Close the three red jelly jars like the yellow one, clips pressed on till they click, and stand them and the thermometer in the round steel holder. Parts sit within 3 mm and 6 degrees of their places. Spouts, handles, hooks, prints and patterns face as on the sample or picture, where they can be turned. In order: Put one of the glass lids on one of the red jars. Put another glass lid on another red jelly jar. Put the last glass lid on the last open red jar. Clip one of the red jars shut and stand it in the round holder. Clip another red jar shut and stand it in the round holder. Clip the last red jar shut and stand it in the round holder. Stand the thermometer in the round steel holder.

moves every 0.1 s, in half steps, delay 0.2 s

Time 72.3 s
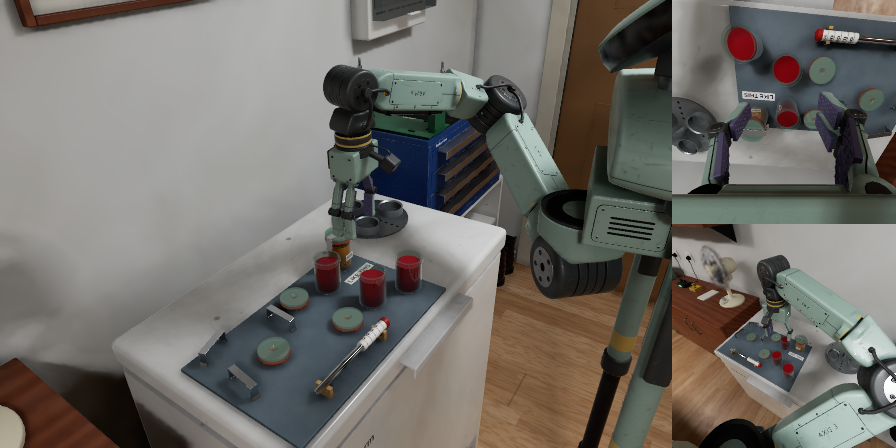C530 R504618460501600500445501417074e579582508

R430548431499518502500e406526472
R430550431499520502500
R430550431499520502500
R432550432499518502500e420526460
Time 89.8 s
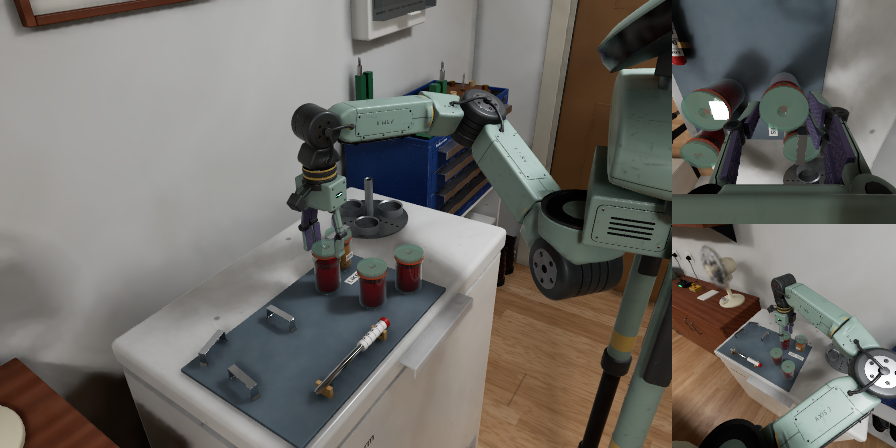C530 R490636470500600500420500560056e570589510

R500504500
hold
hold
R500502500499500502521
R500500500
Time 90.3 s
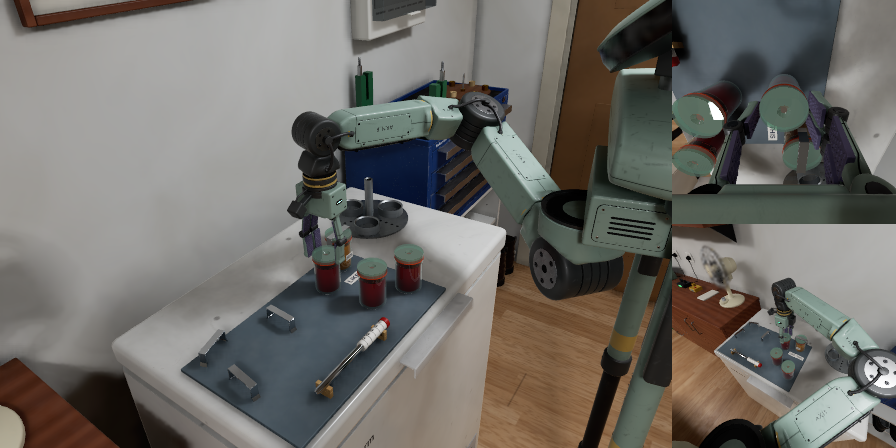C530 R490639470500600500420500560056e570590510

hold
R500494500
R499484498
R494476490
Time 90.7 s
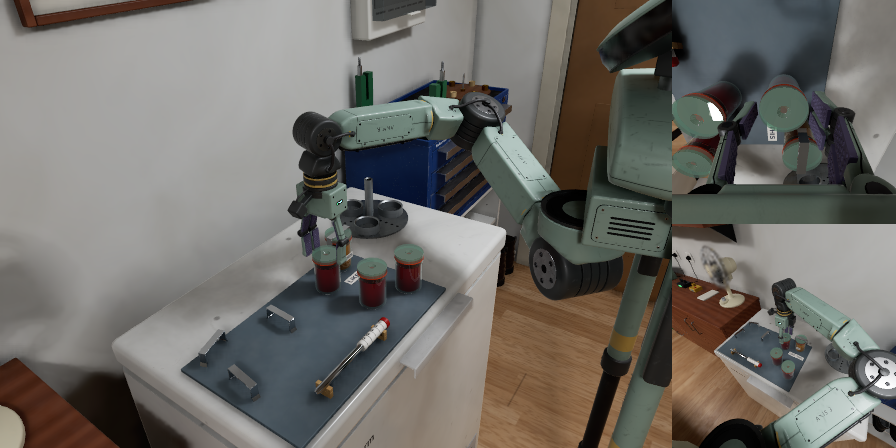C530 R490639470500600500420500560068e570590510

R479484461500502500500e462502488
R465496432501504498500e432516482
R453508413501506498500e417512469
R451512406500506500500
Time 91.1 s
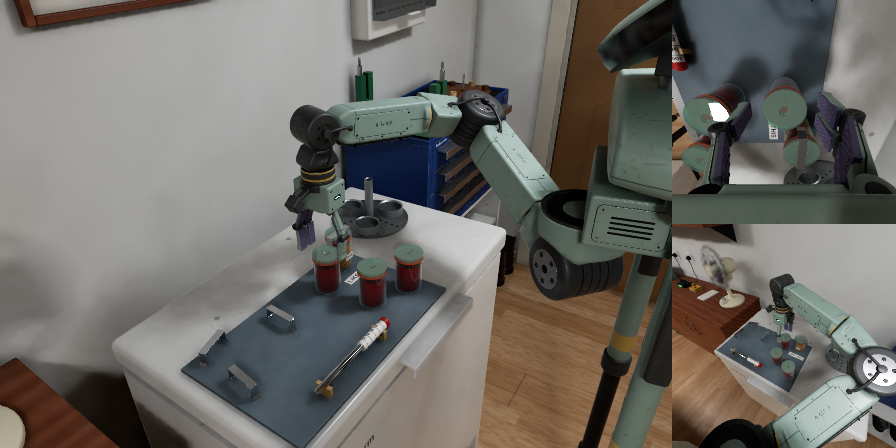C530 R488635467499600500420500561077e567589509

R450516401499506502500
R448518401499506502500
R448522401500506500500
R448522401500506500500
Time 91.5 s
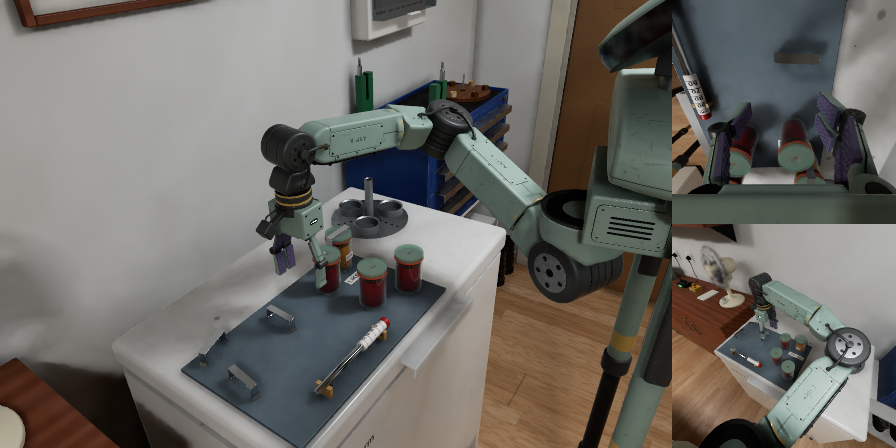C530 R478638447500600500423500564077e549590500

R450522403499506502500
R449522405499506502500
R450524403499506502500
R451524406499506502500
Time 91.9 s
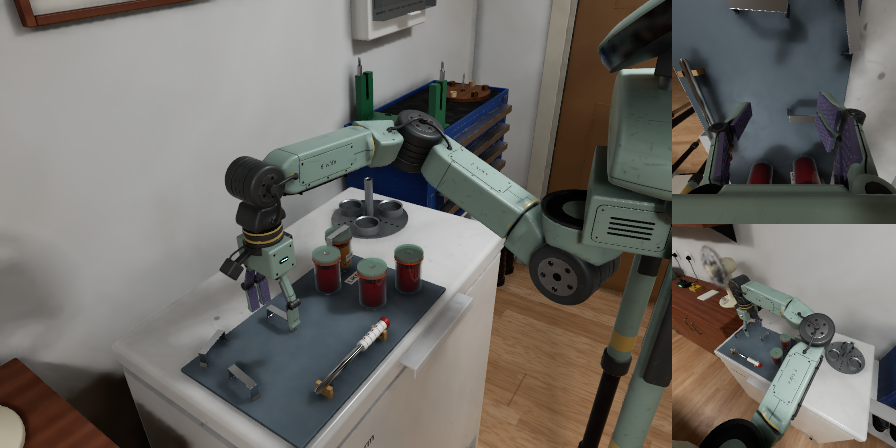C530 R466643424501600501426500568077e530591482

R460518425499506502500
R472512449
R486506474
hold
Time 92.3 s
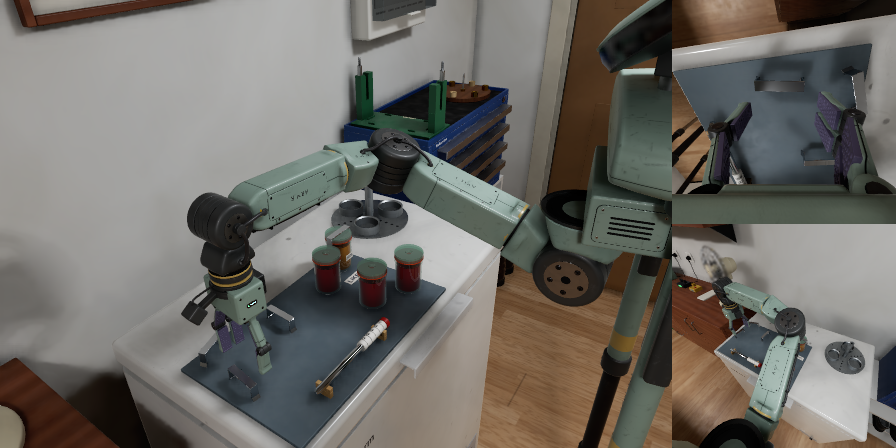C530 R457647406501600501429500571077e520594468

hold
R499500502
R499504502
R499518502
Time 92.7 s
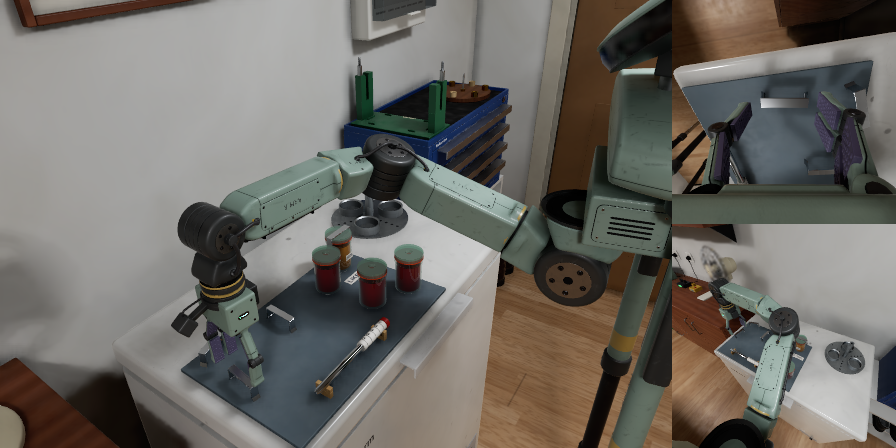C530 R456648404500600500430500571077e519594467

R500532500
R498540499
R500536500
R500524500
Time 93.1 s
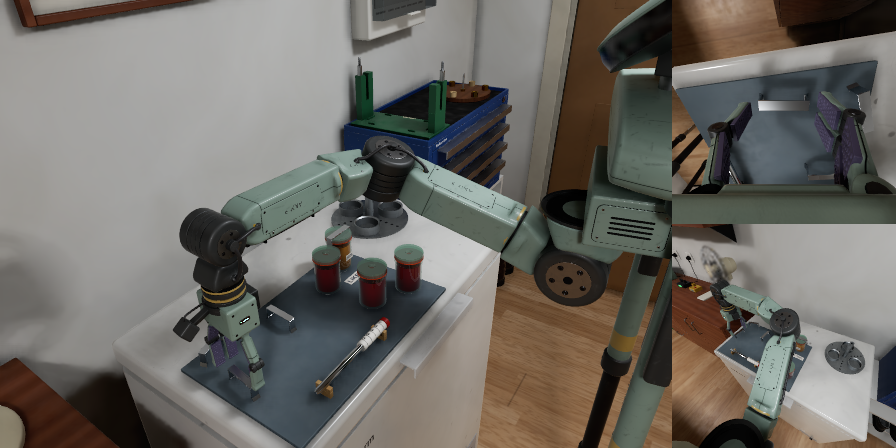C530 R456651404500600500429500571077e519596468

hold
R500500500
hold
R500500500500500500476
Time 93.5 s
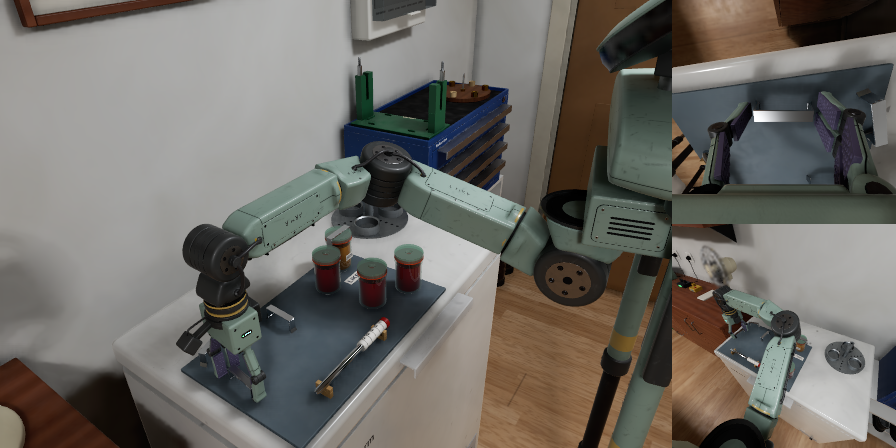C530 R456656404500600500429500571077e518598468

hold
R500502500
hold
hold
hold
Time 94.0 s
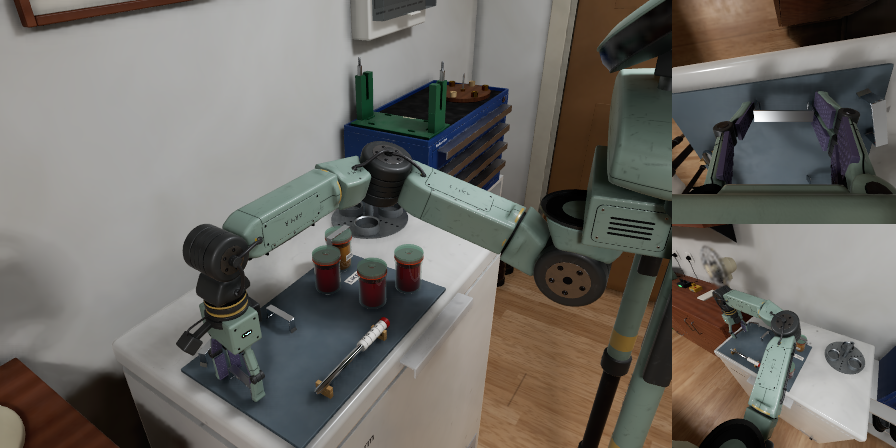C530 R456656404500600500429500571066e518598469

R502498501
R505482505500502500500
R513464512500506500500
R537450531500512500500
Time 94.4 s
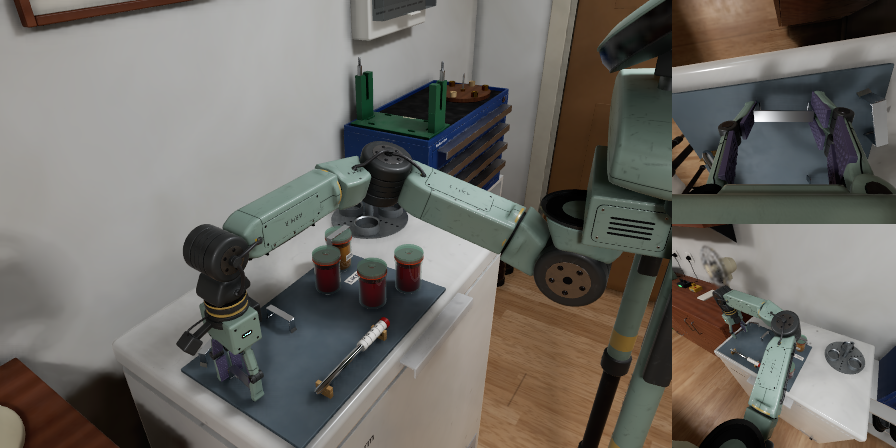C530 R456656404500600500429500571063e518598469

R563448550498518499500e544486566
R578452565498522499500e557492580
R581458570501522498500e566484576
R583462570501522496500
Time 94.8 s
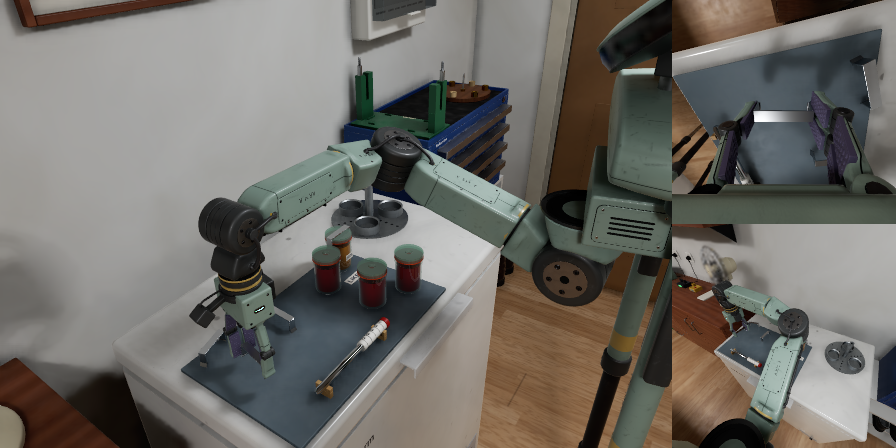C530 R463647410499600500436499576063e524593476

R586464571501522498500
R588468572501522498500e574508572
R586470571501522498500e573520567
R584474571499520496500
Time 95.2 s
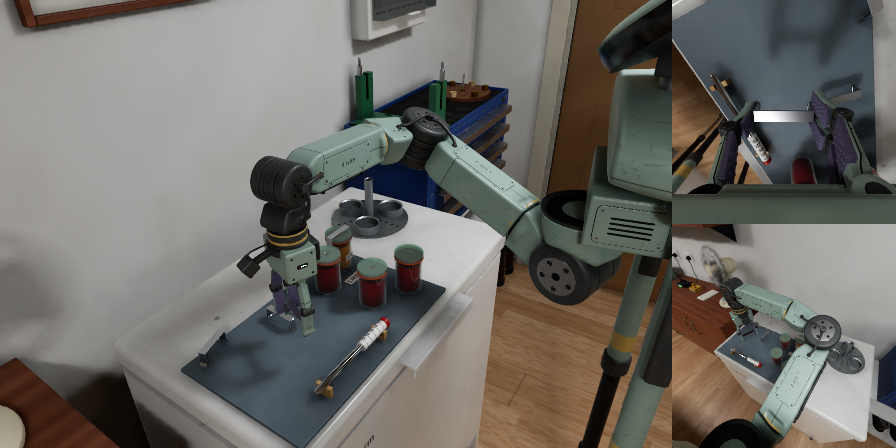C530 R480639425499600500449500586063e540589492

R586474571499520496500
R586474571501522498500
R586478573501522498500
R588480574501522498500e615496533
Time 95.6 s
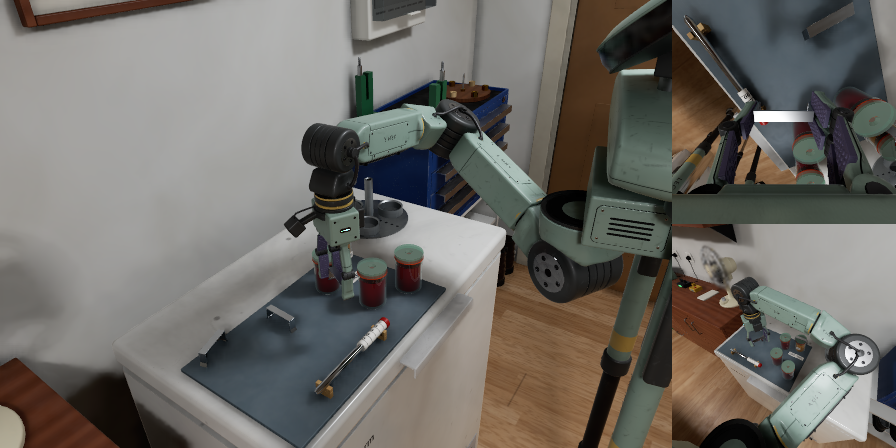C530 R499633440499600500463500593063e558591506

R588484574501522498500e621498527
R588492572501522498500
R583500568499520498500
R562512552501516498500
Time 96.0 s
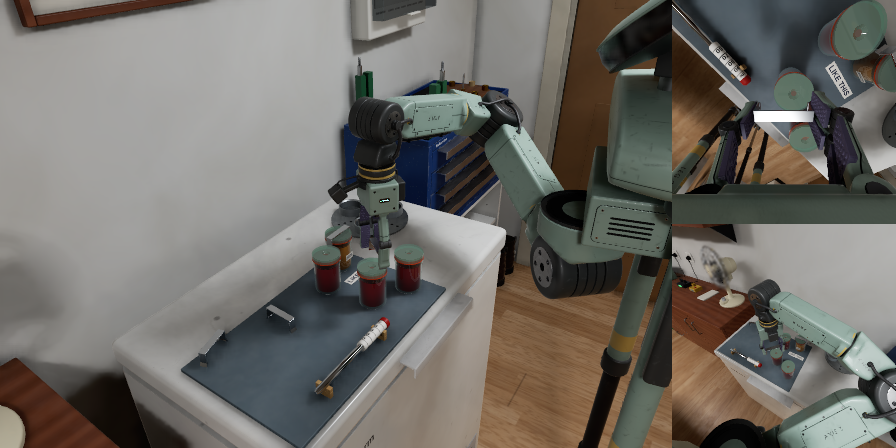C530 R517628456499600500478500598063e583591514

R542520534501512498500
R521516516
hold
hold
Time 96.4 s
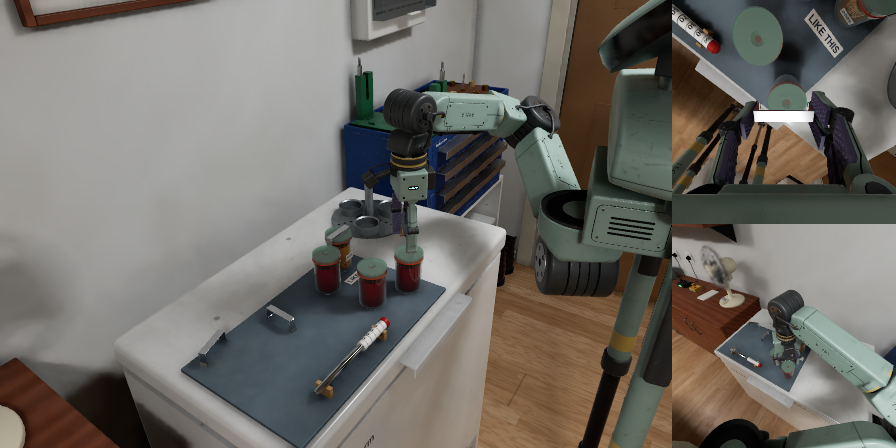C530 R531630467499600500490500600063e601596517

hold
R498512501
R498526501
R500536500e513500499
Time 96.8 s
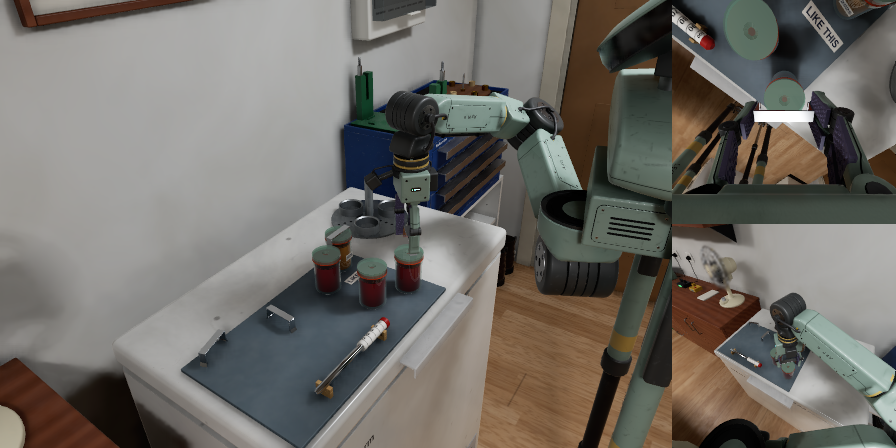C530 R531631468500600500491500600063e602597517

R500536500e523484492
R500532500e518488495
R500528500
R500524500
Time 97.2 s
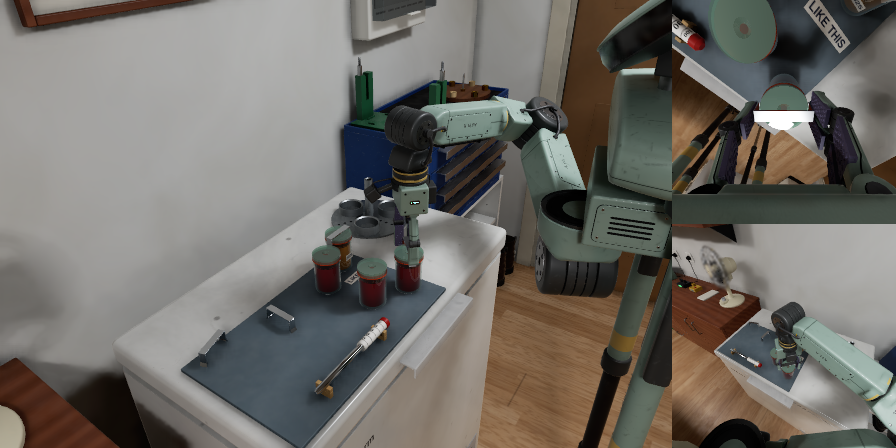C530 R531639468500600500491500600063e604596517

R500522500
R500526500
R502530501
R502532501
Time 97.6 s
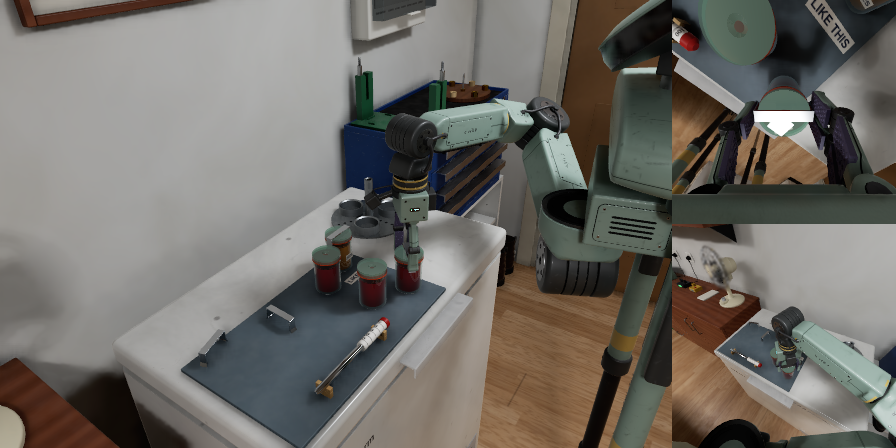C530 R531641468500600500491500600063e605597517

hold
hold
R500508500
R500488506499502498500
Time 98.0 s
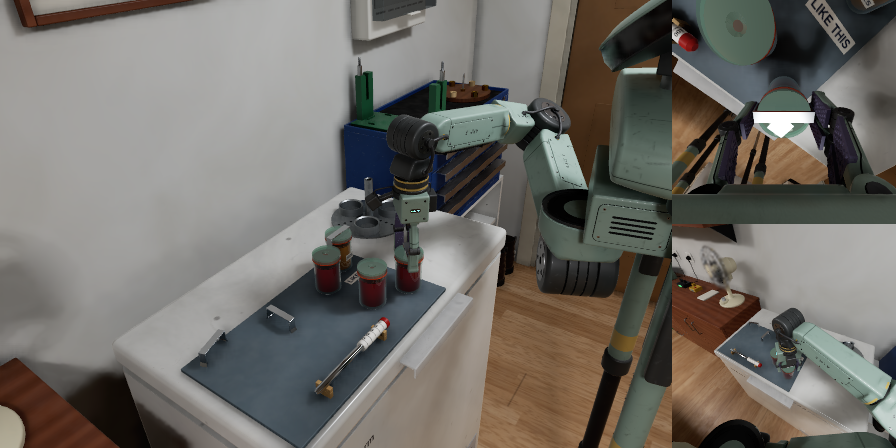C530 R531642468499600500491500600063e606597517

R500468529501510498500
R501454558500518500500
R500462583500524500500
R497472603500528500500
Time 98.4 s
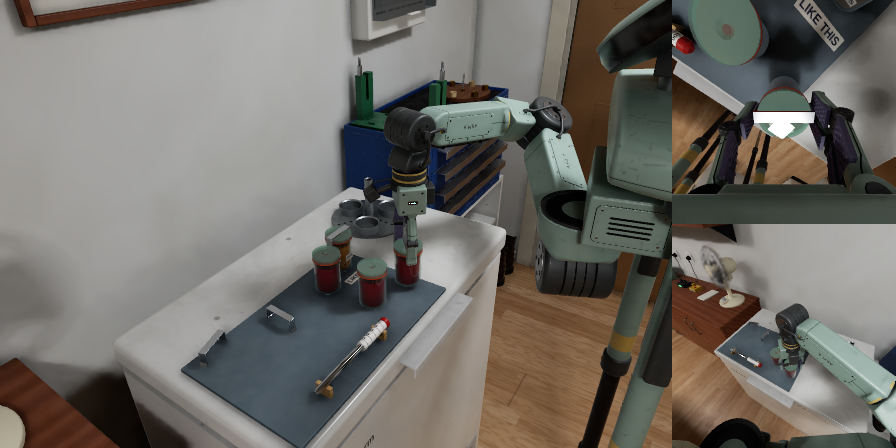C530 R531637474500600500498500600063e608596516

R498482607502528501500
R499488610502528501500
R499494610502528501500
R499496612502528501500
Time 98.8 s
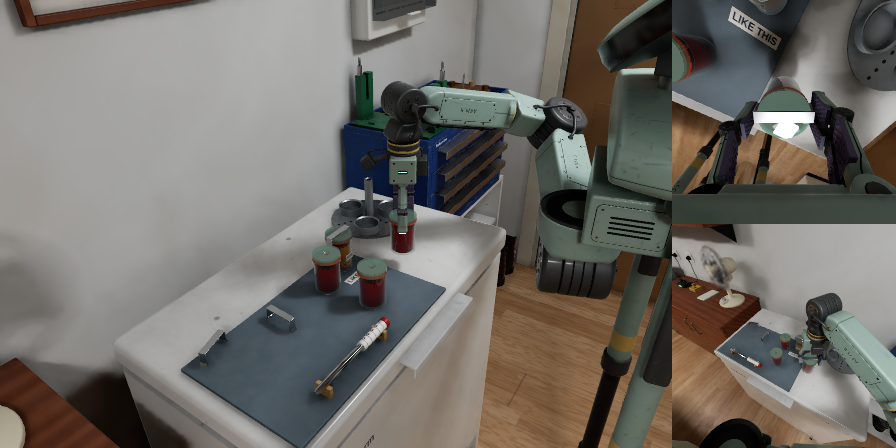C530 R531633493500600499516501599063e614597515

R499496612502528501500
R499496612502528501500
R497498609502528501500
R497500611502528501500
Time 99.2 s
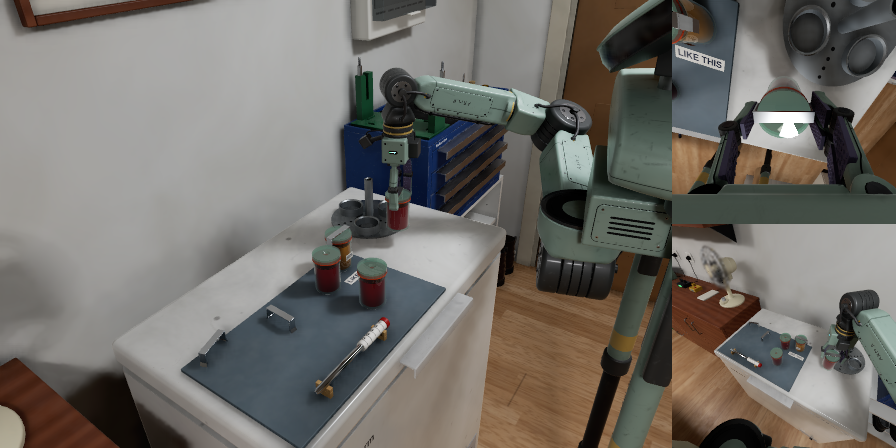C530 R530632517500600499535501594063e617598515

R497500609502528501500
R498500605502528499500
R498500582502522499500
R497500555502514501500
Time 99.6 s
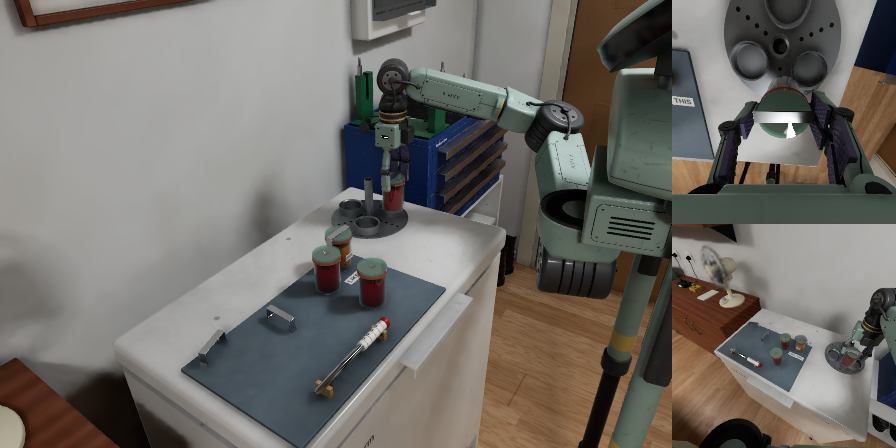C530 R530633540500600499554501584063e613598516

R498498529
R498496508502502501500
hold
hold
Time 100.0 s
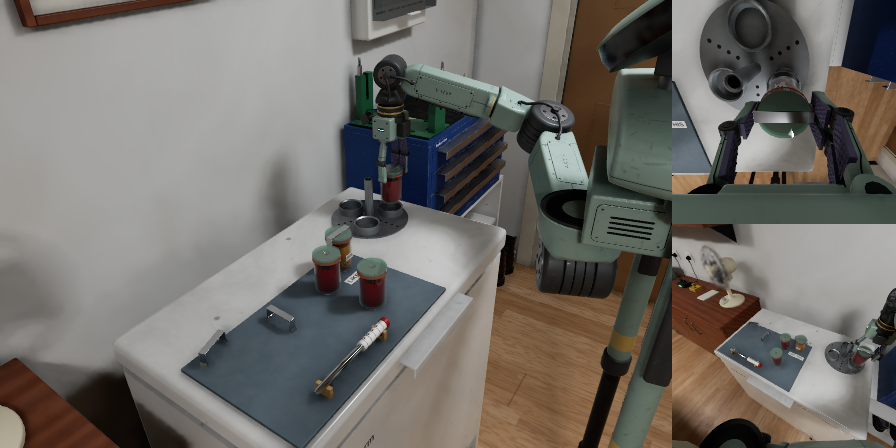C530 R530633551500600499561500579063e609598517

hold
hold
hold
R499498498
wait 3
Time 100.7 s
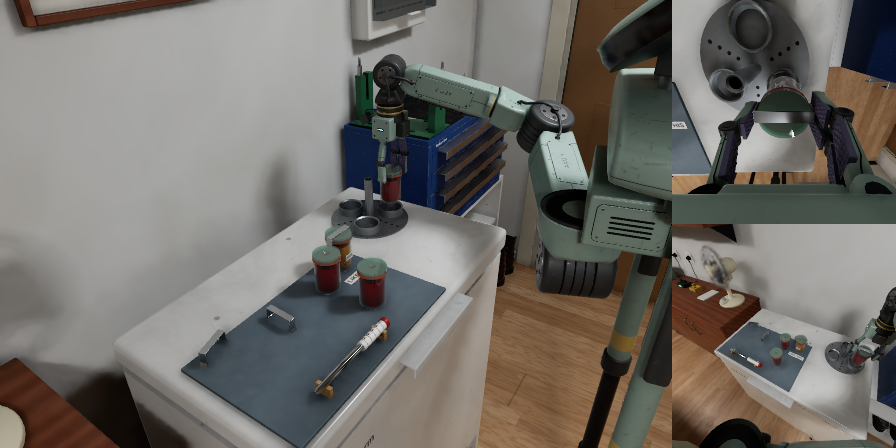C530 R529633550500600500562500579063e609598517

R500510500
R500524500
R500532500
R499530502
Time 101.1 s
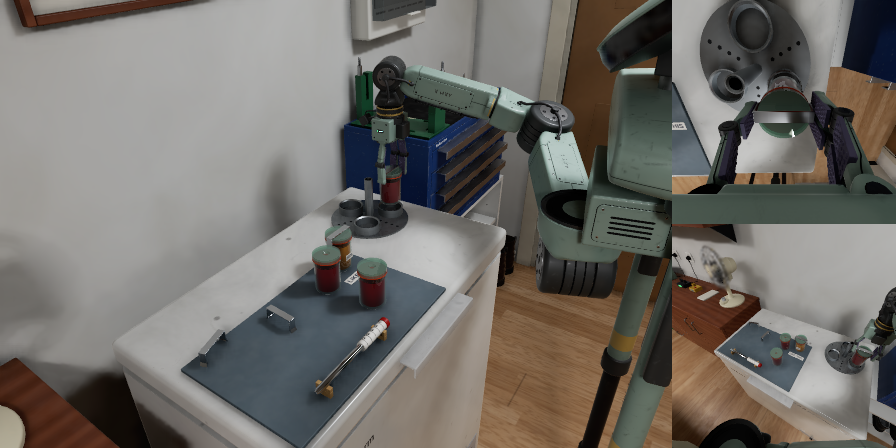C530 R529635550500600500561500579063e609599517

R500526500
R500522500
R500512500
hold
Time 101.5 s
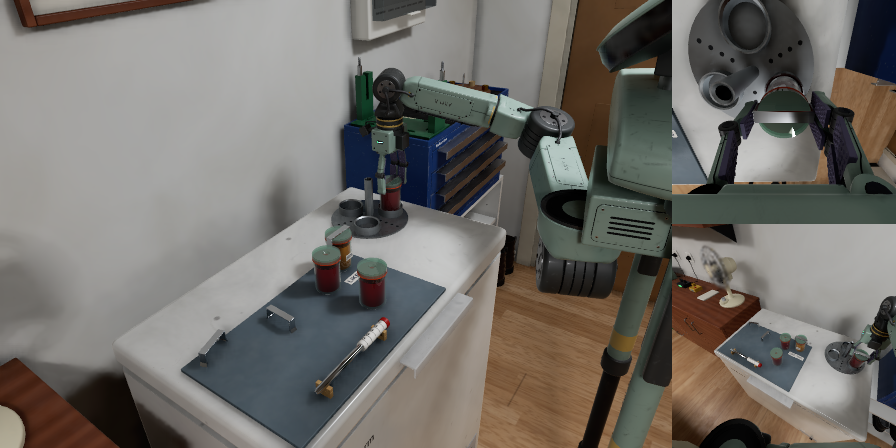C530 R529641550500600500561500579063e610602518

hold
hold
R500500500500500500514
hold
R500498500
